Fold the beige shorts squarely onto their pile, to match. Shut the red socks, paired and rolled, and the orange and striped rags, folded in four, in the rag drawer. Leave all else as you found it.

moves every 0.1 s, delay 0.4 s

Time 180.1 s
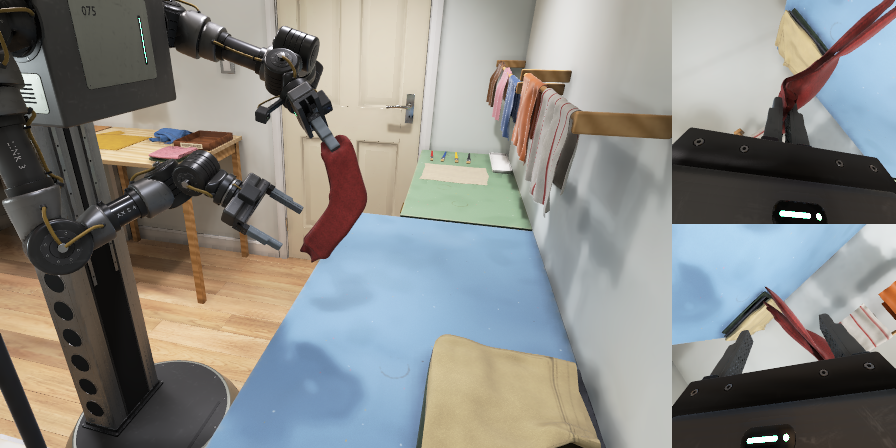C526 R476601447586550488538454580088e373596419 L499559446551557436516567572006e476537551

hold
hold
hold
hold
hold
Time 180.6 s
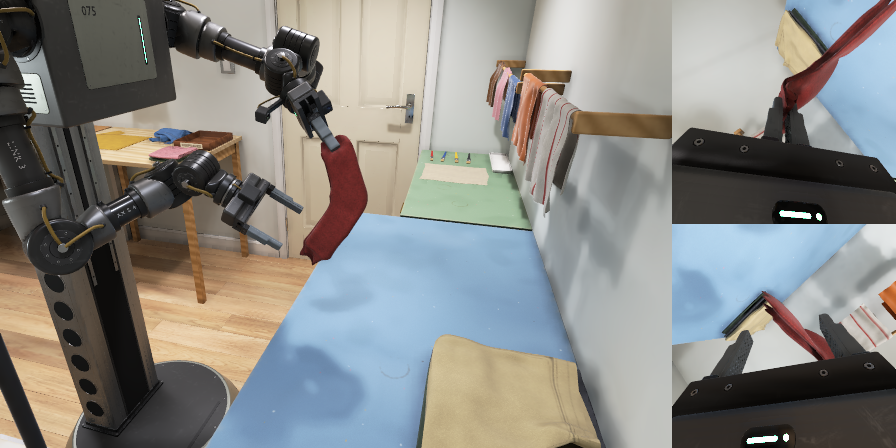C526 R476601447586550488538454580088e373596419 L499559446551557436516567572006e476537551

hold
hold
hold
hold
hold
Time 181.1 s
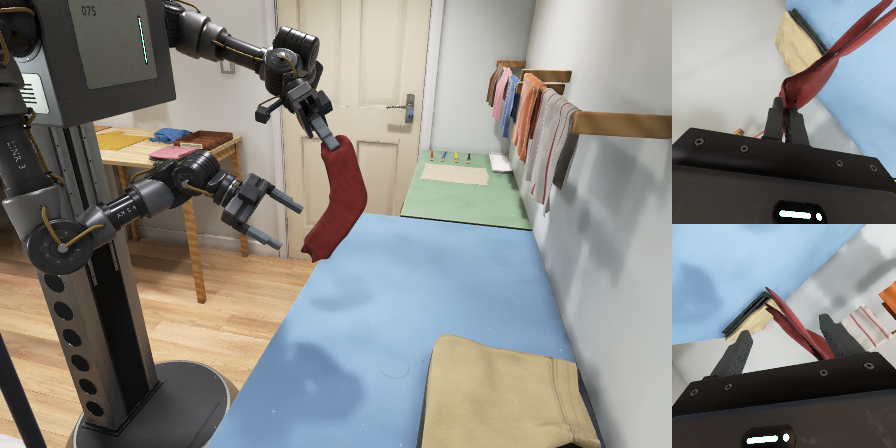C526 R476601447586550488538454580088e373596419 L499559446551557436516567572006e476537551

hold
hold
R508505498496498500494
R517509495493497501488
R523512493491496502500
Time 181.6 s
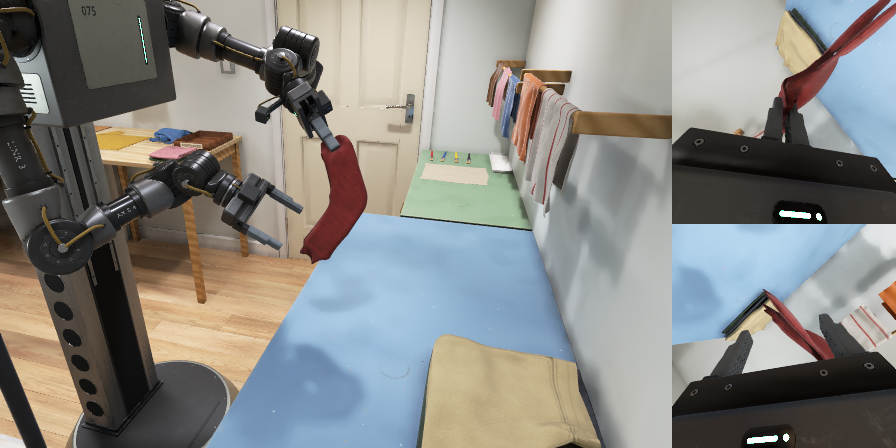C526 R476601447586550488538454580088e373596419 L499559446551557436516567572006e476537551

R523512492491496502494
R522512493491496502500
R520511494492496501500
R513507497
R505503499498498500500
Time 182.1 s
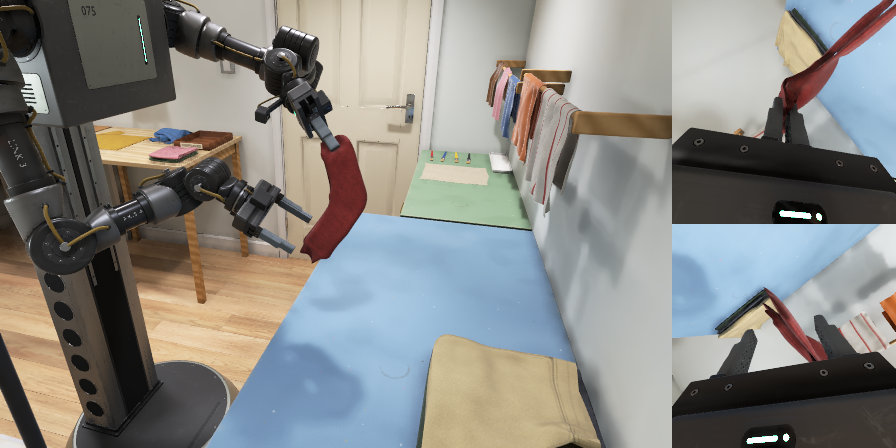C526 R483604446585551487536463586071e377594417 L499559446552557436516567572006e476537551

hold
R499499500500500500480
hold
hold
hold
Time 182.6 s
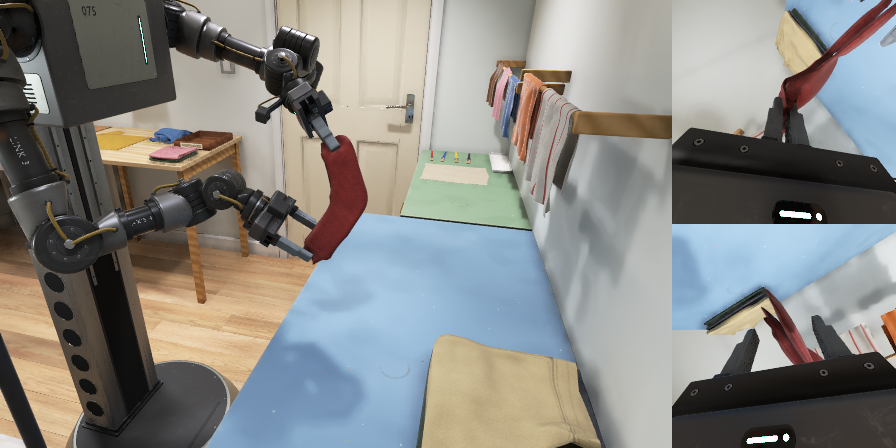C526 R490608444585550486532471590070e381592414 L499559446551557436516567572006e476537551

R500500500500500500480
hold
hold
hold
R500500500500500500485
